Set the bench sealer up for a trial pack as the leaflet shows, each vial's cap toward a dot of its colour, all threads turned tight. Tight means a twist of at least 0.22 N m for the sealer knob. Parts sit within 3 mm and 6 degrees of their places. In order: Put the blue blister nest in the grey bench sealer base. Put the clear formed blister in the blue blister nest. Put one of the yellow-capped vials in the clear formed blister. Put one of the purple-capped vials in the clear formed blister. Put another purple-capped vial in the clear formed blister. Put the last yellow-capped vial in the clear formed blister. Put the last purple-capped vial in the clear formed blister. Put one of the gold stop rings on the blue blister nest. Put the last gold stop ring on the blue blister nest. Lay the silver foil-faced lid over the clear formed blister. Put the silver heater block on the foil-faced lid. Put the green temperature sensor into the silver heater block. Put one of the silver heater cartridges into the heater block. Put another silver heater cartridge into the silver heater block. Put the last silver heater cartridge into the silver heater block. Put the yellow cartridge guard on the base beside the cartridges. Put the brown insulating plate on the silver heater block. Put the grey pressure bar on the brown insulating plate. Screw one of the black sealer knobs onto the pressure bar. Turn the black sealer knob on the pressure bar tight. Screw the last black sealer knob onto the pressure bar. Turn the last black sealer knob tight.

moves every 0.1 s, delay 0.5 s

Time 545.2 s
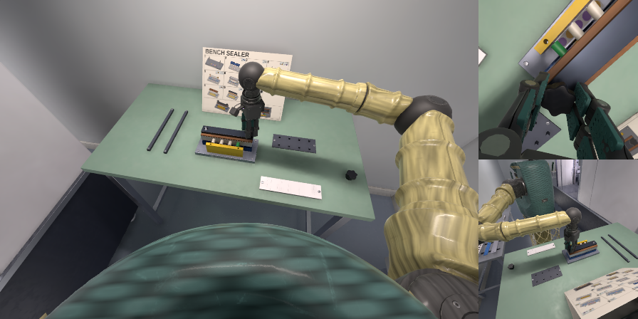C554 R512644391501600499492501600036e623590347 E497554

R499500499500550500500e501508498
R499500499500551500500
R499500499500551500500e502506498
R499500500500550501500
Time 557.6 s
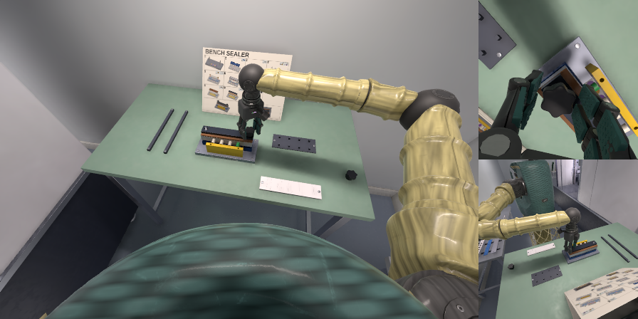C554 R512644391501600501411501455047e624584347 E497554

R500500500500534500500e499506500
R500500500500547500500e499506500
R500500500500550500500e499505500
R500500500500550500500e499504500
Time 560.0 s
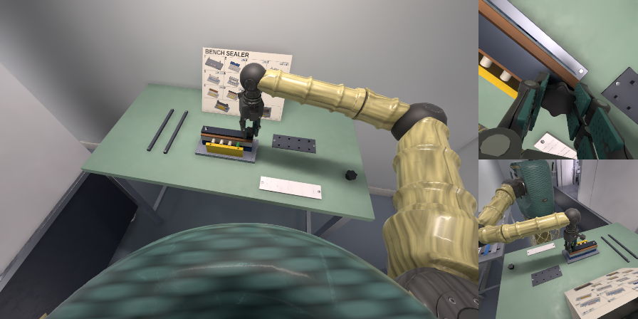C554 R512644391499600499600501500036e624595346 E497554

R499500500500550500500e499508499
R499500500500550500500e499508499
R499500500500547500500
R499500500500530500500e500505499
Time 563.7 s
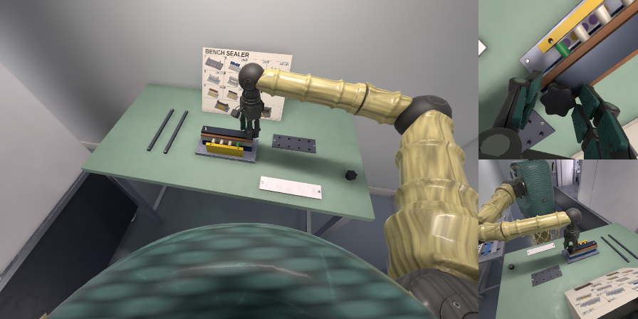C554 R512644391501600499446501584052e623588347 E497554

R500500500500450500500e500497500
R500500500500453500500
R500500499500470500500e500497500
hold
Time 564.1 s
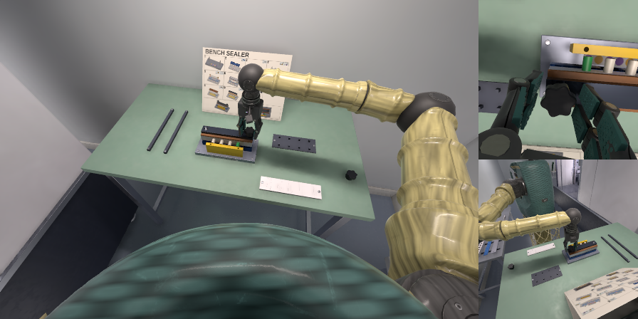C554 R512644391501600501403501523052e623586347 E497554

hold
hold
R500500500500500500477
hold
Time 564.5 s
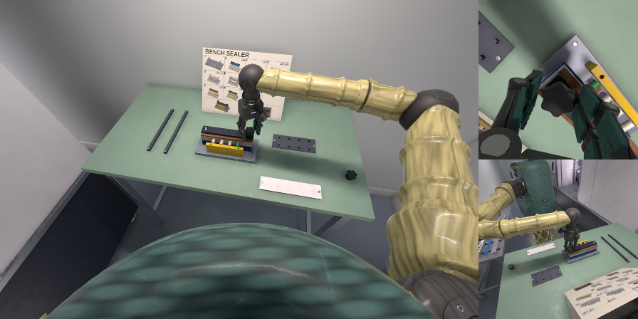C554 R512644391501600501411501455052e624584347 E497554

hold
hold
hold
R499500500500500500492
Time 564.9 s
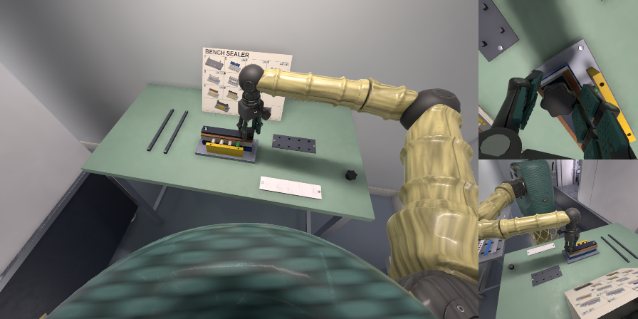C554 R512644391501600501413501452051e624584347 E497554

R499500500500512500500
R499500500500533500500e500503500
R499500500500547500500e499507500
R500500500500551500500e499506500
R500500500500551500500e499505500
R500500500500552500500e499505500
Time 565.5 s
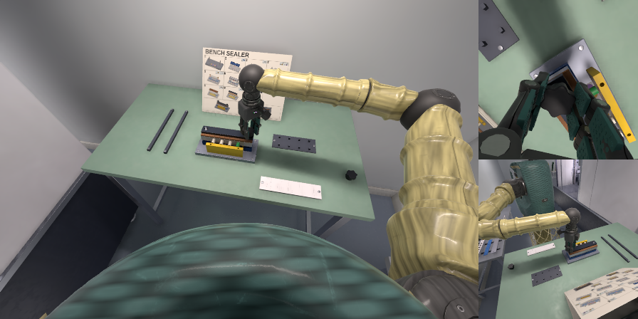C554 R512644391501600501412501453036e624584347 E497554

R500500500500552500500e499505500
R500500500500552500500e499504500
R500500500500552500500e501504499
R500500500500552500500e500506499
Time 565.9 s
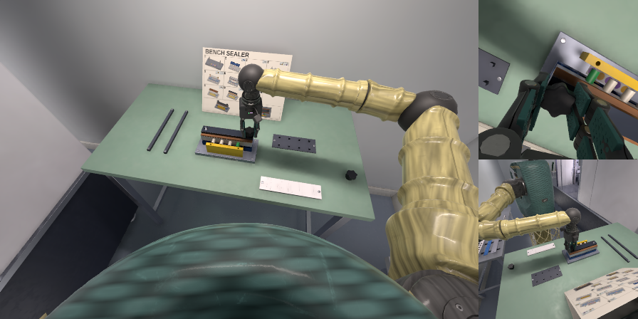C554 R512644391502600501402501520036e623586347 E497554

R500500500500552500500e500507499
R500500499500552500500e500506499
R500500499500552500500e502506498
R500500499500552500500e502506498
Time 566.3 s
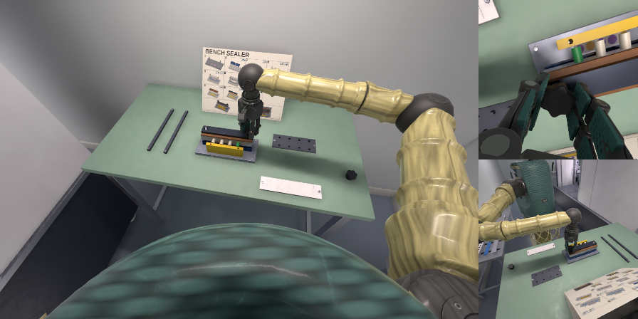C554 R512644391502600499444501583036e623588347 E497554

R500500499500552500500e502506498
R500500499500552500500e502506498
R500500499500552500500e501507498
R500500499500551500500
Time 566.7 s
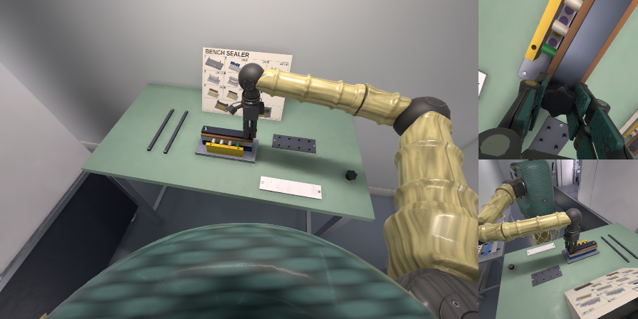C554 R512645391501600498519501598036e623591347 E497554

R500500499500551500500e502504498
R499500499500552500500e501508498
R499500499500550500500e501508498
R499500499500546500500e500505499
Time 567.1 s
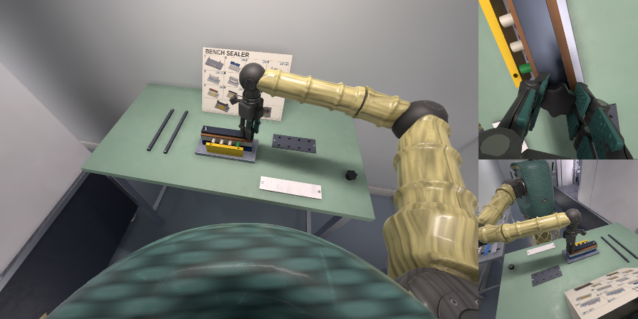C554 R512644391500600498583501556036e623594346 E497554

R499500499500540500500e502505498
R499500499500535500500e500505499
R499500499500530500500
R499499499500525500500e500504499
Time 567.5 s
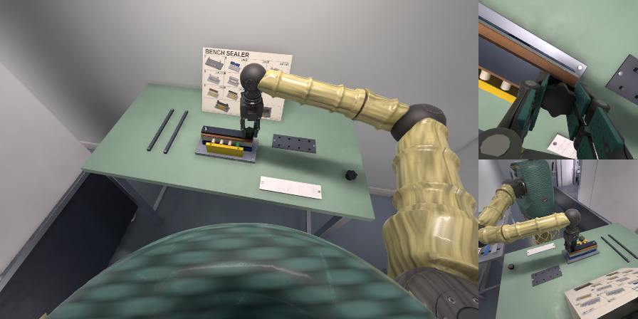C554 R512645391499600499598501482036e624596345 E497554

R499499499500519500500
R499499499500514500500
R499499499500509500500
hold
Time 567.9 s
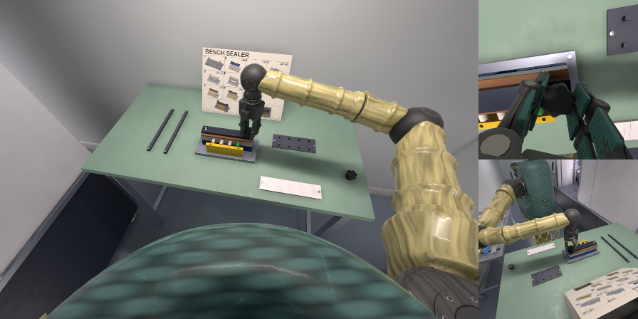C554 R512645391499600500573501431036e624597345 E497554

hold
R499499499500501500517
hold
hold
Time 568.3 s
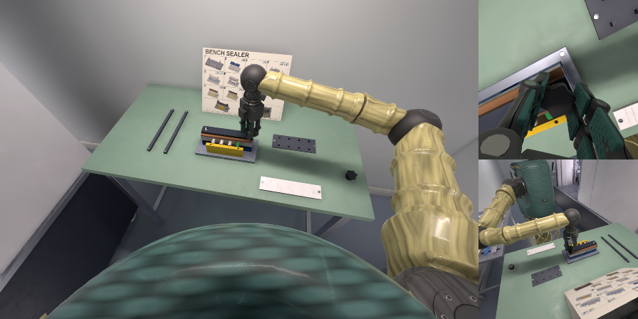C554 R512645391499600500553501415036e624598345 E497554

R499500500
hold
R500493500e500501500
R501482499e501495501
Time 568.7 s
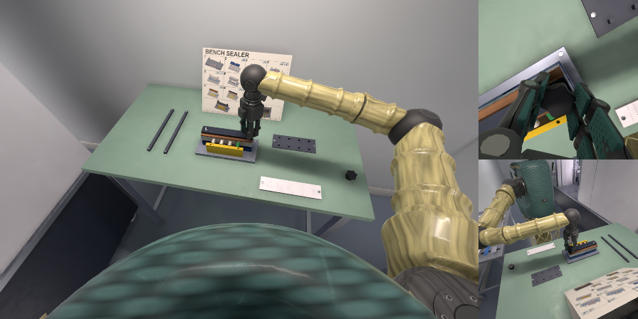C554 R512645391499600500552501415042e624598345 E497554

R507471497500497500500e507486499
R516464494500494500503e513482495
R528471489500489500500e525485486
R539486485500484500500e535489477
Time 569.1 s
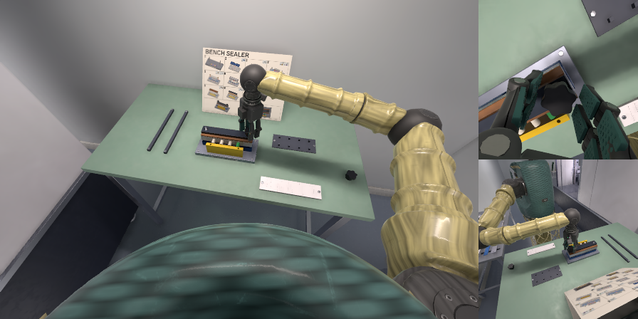C554 R512645391499600500552501414053e623599345 E497554

R545499484500482499500e539496471
R547506483500482499500e539499467
R546510482500482499500e539500464
R546511482500481499500e537498463
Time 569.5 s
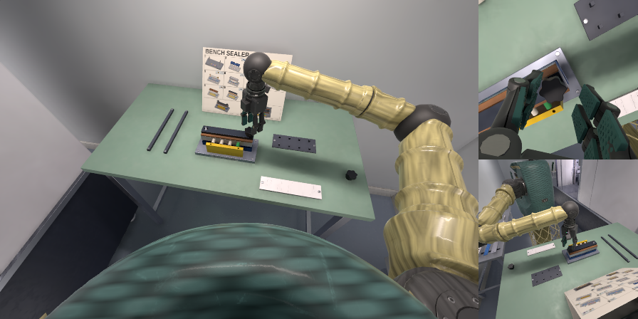C554 R517632389498600501557502418056e630592342 E497554

R546511483499481499500e537496461
R546512483499482499500e534495460
R545511483500482499500e531496459
R545511483500482499500e530496457
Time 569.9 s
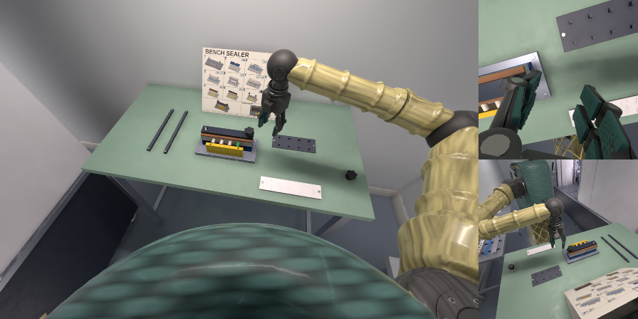C554 R537632381499600501577502436056e647591328 E497554

R546510483500482499500e529493455
R545511483500482500500e527490454
R546511483500482499500e524490454
R546510483500482499500e521490454
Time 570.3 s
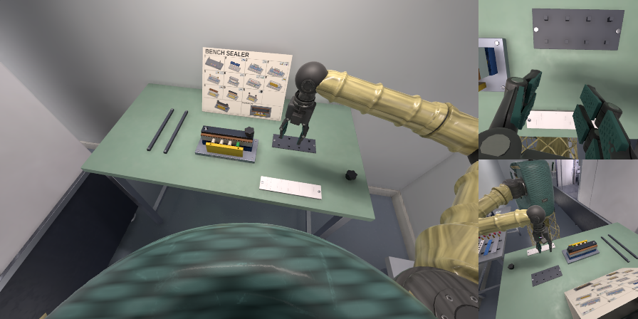C554 R557637374499600501592501460056e661589310 E497554

R545510482500482499500e519490453
R545511482500482499500
R545511483499482499500
R544512484499482499500
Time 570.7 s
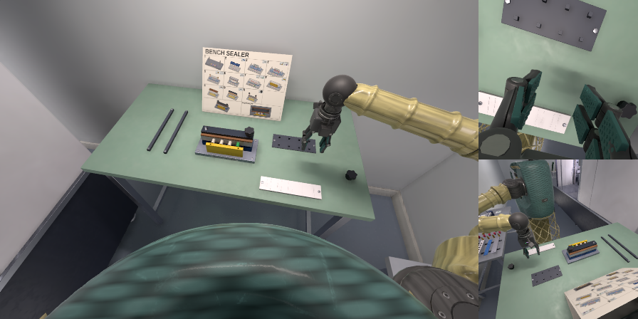C554 R577641366499600501599501486056e673585290 E497554

R539514486500484500500
R534517487500486500500
R524517490500490499500
R512516495500495499500
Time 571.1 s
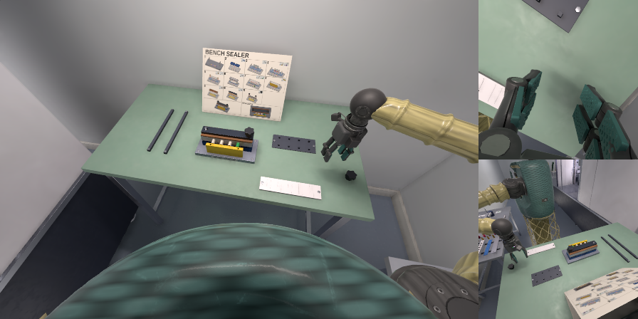C554 R597647358500600501599500514056e681581269 E497554

R504511499
hold
hold
R499499499
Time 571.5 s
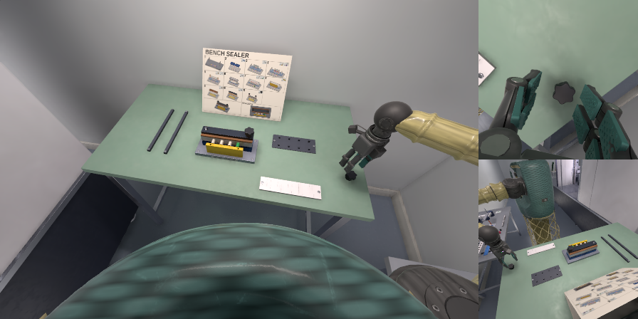C554 R613654352500600501593500536056e683576256 E497554

hold
hold
hold
R499499500
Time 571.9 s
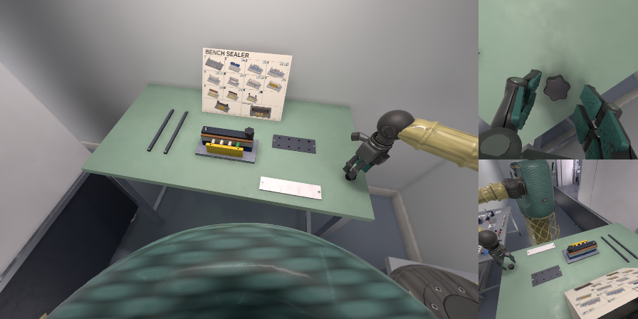C554 R615658351501600501592499539056e683576255 E497554

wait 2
R499507499
R499514499499500501500
R499518499
R499518499
R499514500
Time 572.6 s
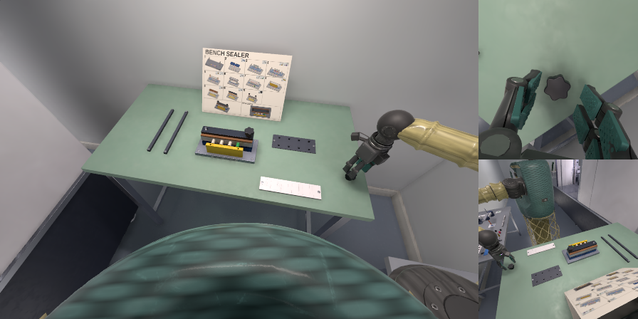C554 R615657351501600501592499539056e683576255 E497554

R500509500
R500505499
hold
R499500500
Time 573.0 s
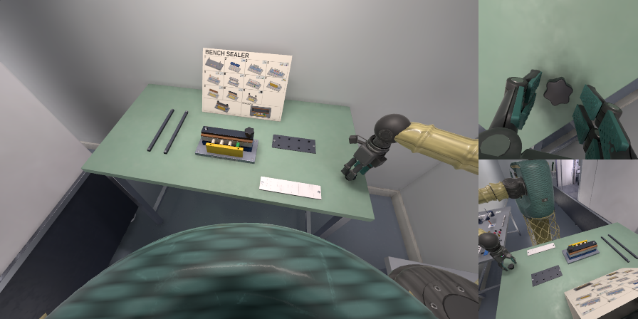C554 R615664351500600500592501538056e683578257 E497554

hold
R499499500500501500474
hold
hold
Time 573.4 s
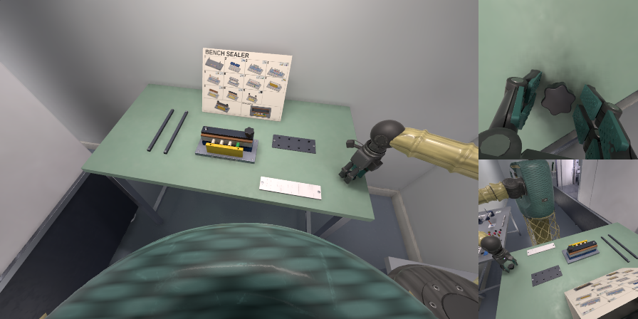C554 R615668351500600500592500539056e683578257 E497554

hold
R499498500
R498489500500499500493
R496479501500497500504
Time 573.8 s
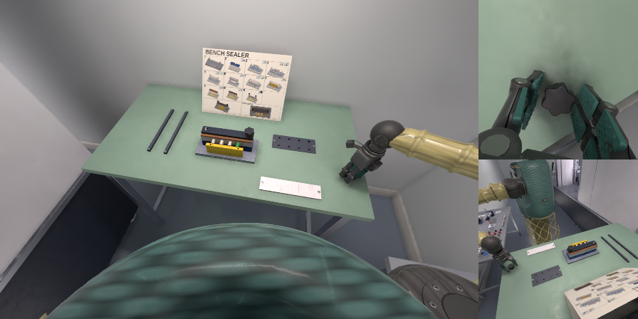C554 R615667351500600500593500538036e683578257 E497554

R486470504500491500500
R474466508500484499500
R462470512500477499500e493511531
R454478515499471500500e490516541
R450485516499468500500
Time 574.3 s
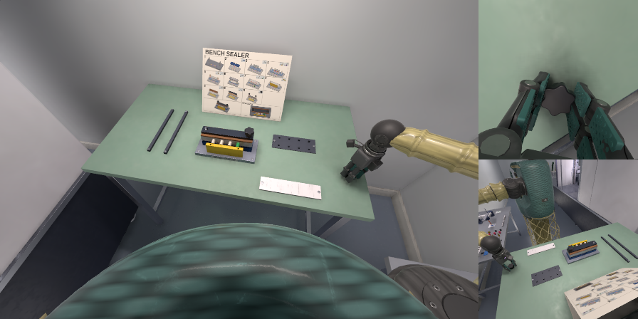C554 R615664351499600500592500539036e683577256 E497554

R448487516500468500500
R448488516500468500500
R448489515500468500500e478514550
R448489516500468500500
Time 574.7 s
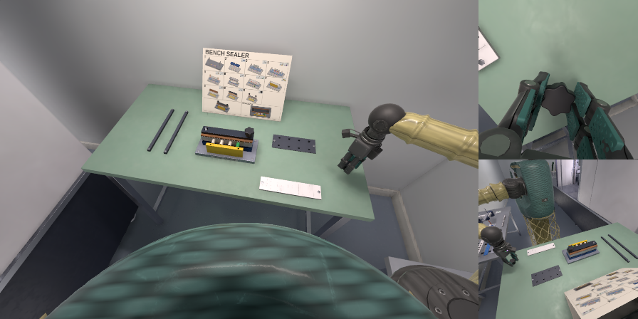C554 R602651355500600500578500562036e681580268 E497554

R448489516500468501500
R449488516501468501500e471507547
R449489516501468500500e468507547
R449489515500468500500e464505547
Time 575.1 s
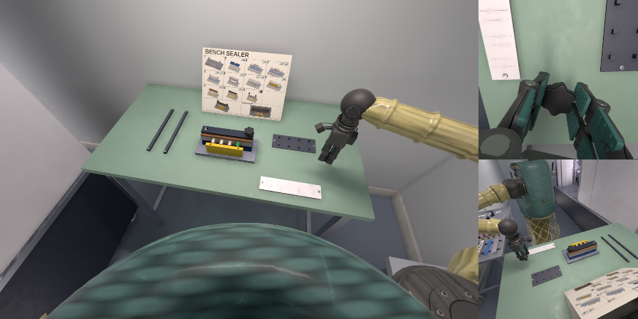C554 R580645362500600499540500592036e673586291 E497554

R448488516500468500500e463502545
R448489516501467500500e461500543
R448489515501467501500e460499540
R449488515500468501500e458498538
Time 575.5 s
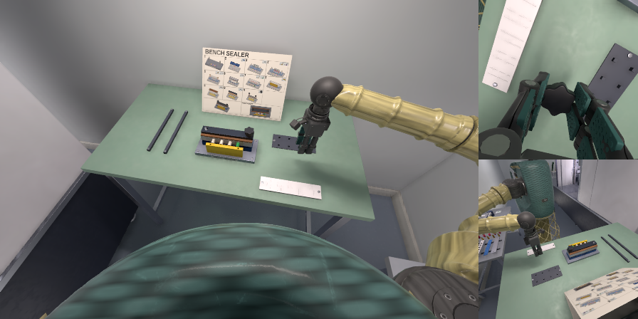C554 R558641370500600500492500600036e660589312 E497554

R449488516500468500500e457497536
R449489516501468500500e455496534
R448489516501468500500e456494531
R448488516501468501500e453494529
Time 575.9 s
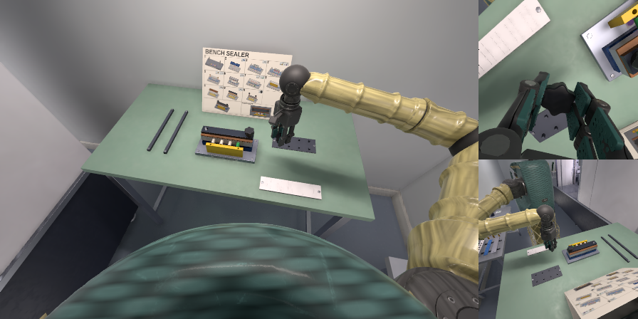C554 R536636377501600500445500584036e643590332 E497554

R449488516500468501500e454492526
R449489515500468500500e452493524
R449489516501468500500e450493522
R449491515501468501500e451493519
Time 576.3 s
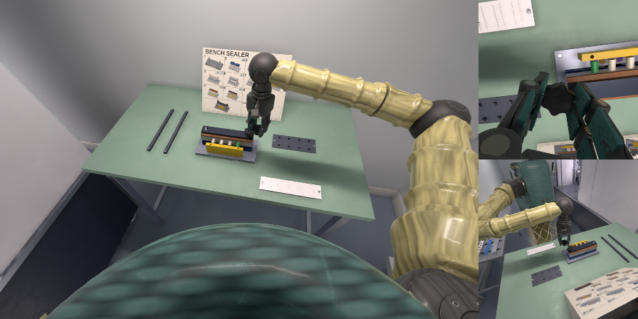C554 R514631384501600499412501548036e623588347 E497554

R451495515501469501500e453493516
R456504514501472501500e459497512
R463515512501476501500e466506508
R475525508501483501500e477513504
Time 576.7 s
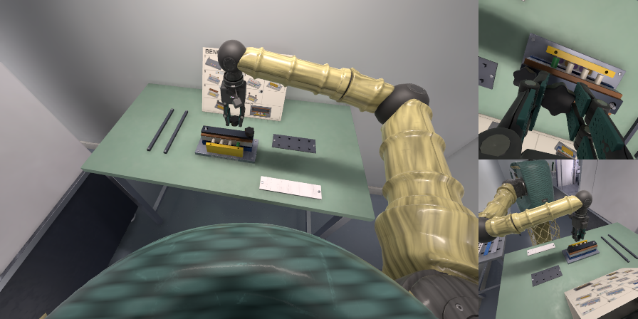C554 R492626392501600499400501501036e602585358 E497554

R486530505501491500500e488514501
R494527502500496500500e494512500
R498521500e499510499
R500511500e501506499
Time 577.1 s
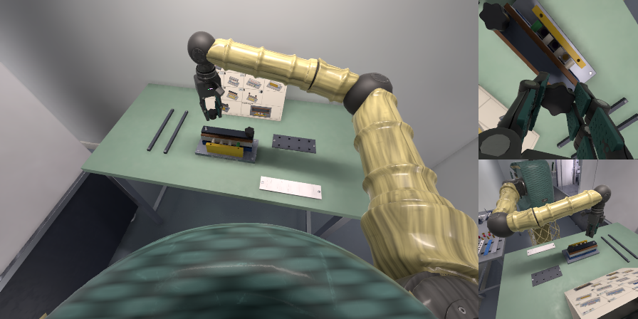C554 R472626398500600500409500458036e584584364 E497554

R501504500
hold
hold
hold
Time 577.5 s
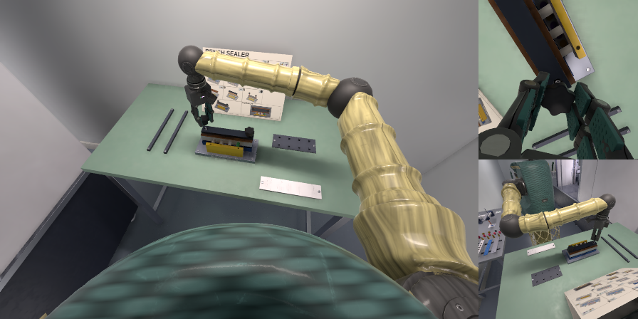C554 R465637400501600500416500446036e579588364 E497554

hold
R501499499
hold
hold
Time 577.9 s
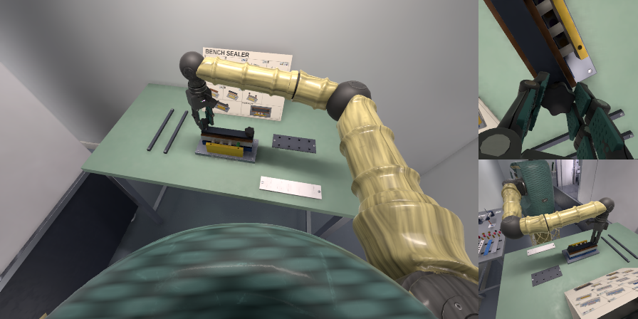C554 R466640400500600500415500447036e580589364 E497554

hold
R500503500501500500500
R500506499502499500500
R500507499
R500507500500503500500
R500505500500521500500e499508499
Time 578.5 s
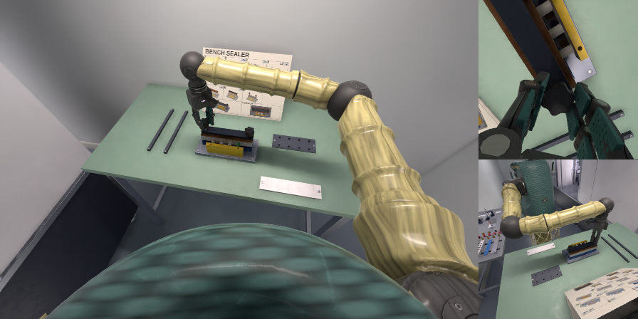C554 R466639400500600500415500447036e580589364 E497554

R500502499500540499500e498509499
R500501499500550499500e497509499
R500501499500553500500e498509499
R500501500500553500500e498508499
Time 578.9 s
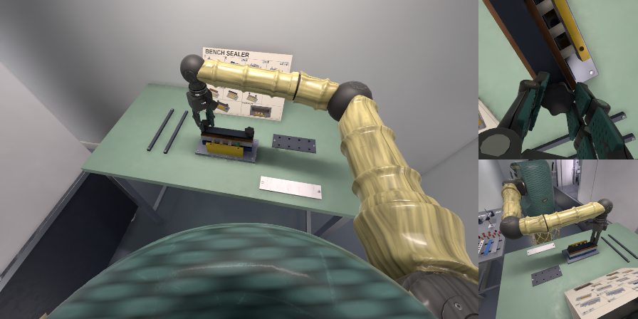C554 R466642400500600502416501446036e581590364 E497554

R500501500499553499500e497508499
R500501500499553500500e497509499
R500501500499553500500e497509499
R500501500499553500500e498512498
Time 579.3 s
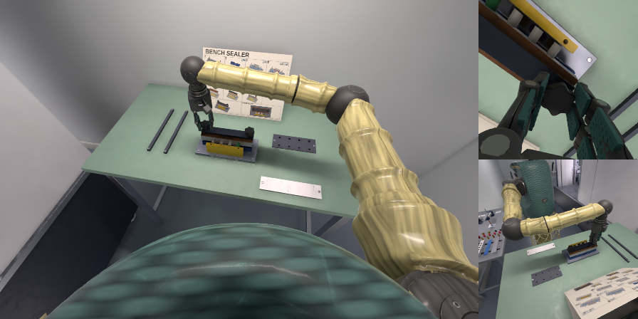C554 R466643400501600501400501503036e580594363 E497554

R500501500499553500500e498512498
R501501500499553500500e499511498
R501501500499553500500e498511498
R501501500499553500500e499512497
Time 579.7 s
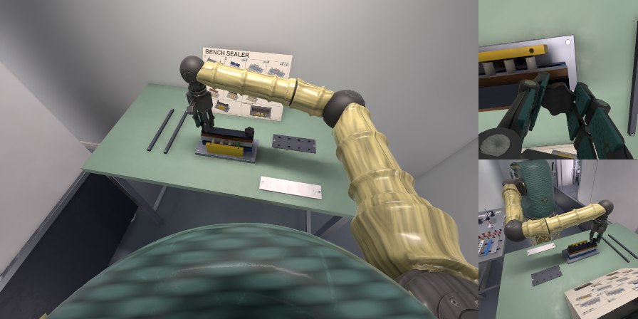C554 R466643400501600500432501573036e579597363 E497554

R501501500499553500500e499513497
R501501500499552500500e499513497
R501501500500552501500e500512497
R501501500500553501500e499514496
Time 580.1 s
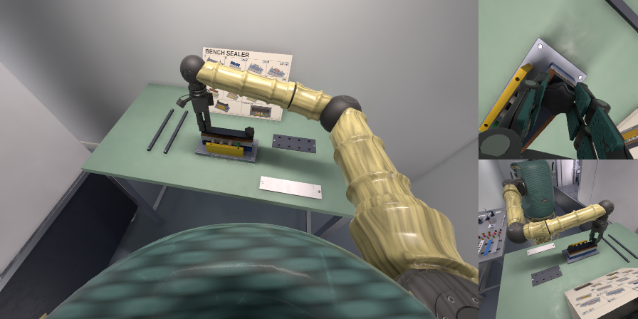C554 R466642400501600499505501600036e578602362 E497554

R501501500499553501500e498515496
R501501500499553501500e498515496
R501501500500553501500e498515496
R501501500500552501500e497516495
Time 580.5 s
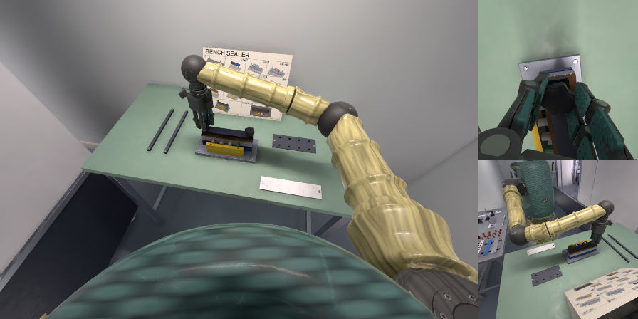C554 R466643401500600499574501567036e577606361 E497554

R501501500500552501500e497516495
R501501500500553501500e496516495
R501501499500553501500e495518494
R501501499500553501500e494520493
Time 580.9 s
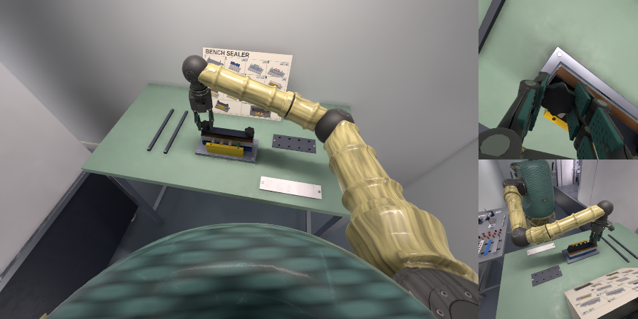C554 R466643401499600500600501493036e576613360 E497554

R501501500500553501500e493519493
R501501500500541501500
R501501500500520500500
hold
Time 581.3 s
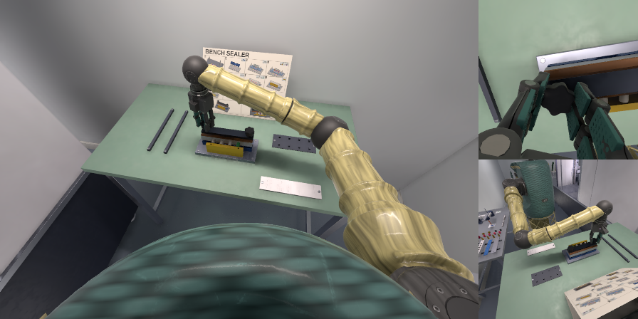C554 R466643400499600501566501425036e574619358 E497554

hold
R500500500500500500500
hold
hold
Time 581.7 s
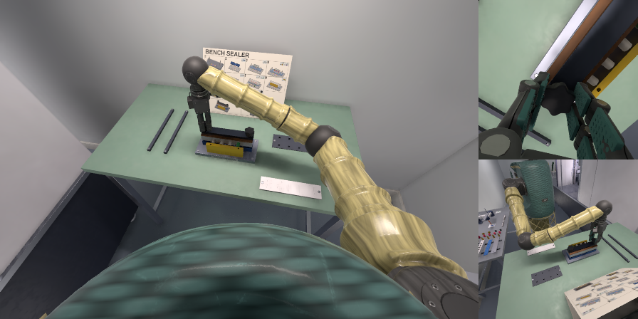C554 R466643400499600501506501400036e572624356 E497554

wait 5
R500500500500500500516
hold
hold
hold
hold
R499500499500487500500e509483506
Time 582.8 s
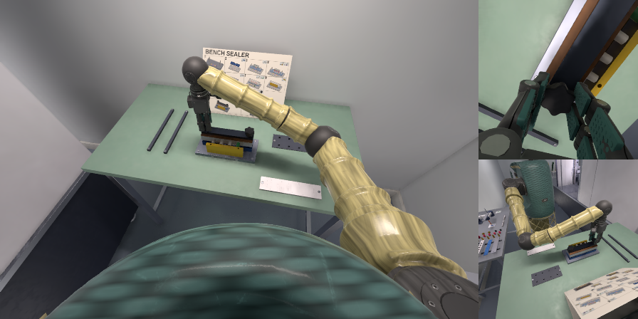C554 R466643400499600501504501400036e571624356 E497554

R499500500501468500500
R500500500501456500500e511477507
R500500499500451500500e507485504
R500500500499448500500e506485504
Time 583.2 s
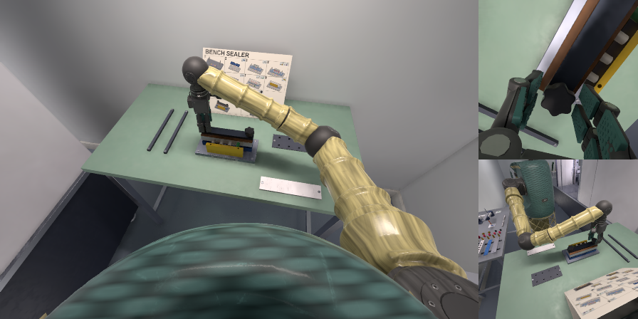C554 R466643400499600501504501400052e571624356 E497554

R500500500499448500500e505485504
R500499500500449500500e504486504
R500500499500449500500e504488503
R499499500500449500500e503488503
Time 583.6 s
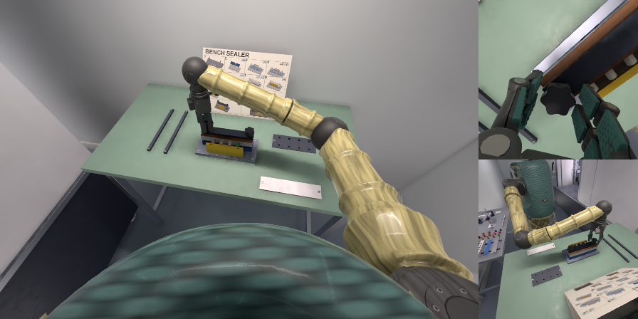C554 R466643400499600502551502414052e576615359 E497554

R500500500500450500500e502488503
R500500500500450500500e501488503
R500500500500449500500e502490502
R500499500500449500500e502490502
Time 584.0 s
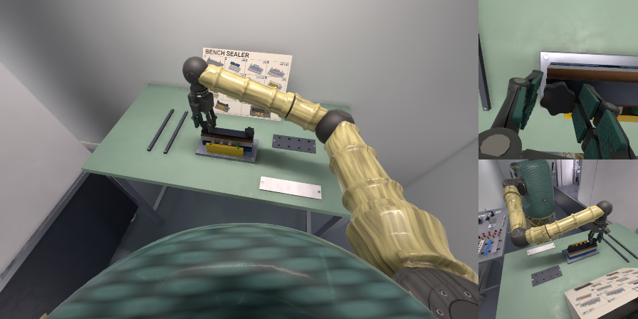C554 R466643400499600500597501474052e578609361 E497554

R500499500500450500500e502490502
R500499500500450500500e502489502
R500500499500449500500e501490502
R500500500500449500500e500490502
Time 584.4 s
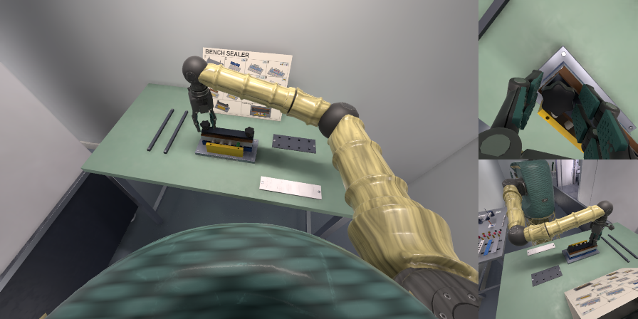C554 R466644400499600499588501548052e578604362 E497554

R500500500500449500500e500491502
R500500500500449500500e500491502
R500500499500450500500e500490502
R500499500500450500500e502491501
